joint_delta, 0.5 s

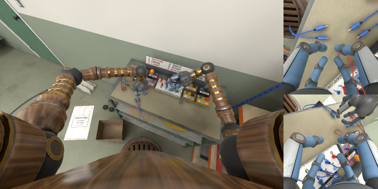R joints 76 39 -79 103 84 -93 22, 591 -241 216, 0 71 -71, 100 0 0, 58, tips 0 -39 179, 39 0 179, 0 39 178, -38 0 179. L joints 27 67 -105 98 64 -80 -48, 594 8 104, 0 1 -100, 58 82 1, 34, tips 0 27 179, 27 0 179, 0 -27 179, -27 0 179. Torso joints 571. Base. Head 0 60. Camera 104 -2 918, 50 0 -87, 0 -100 0

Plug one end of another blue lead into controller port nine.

R500500500500500500499501t500500500i500500500m500500500r500500500 L490500493500500509458501t500500500i500500500m500500500r500500500 B500500500 E501500
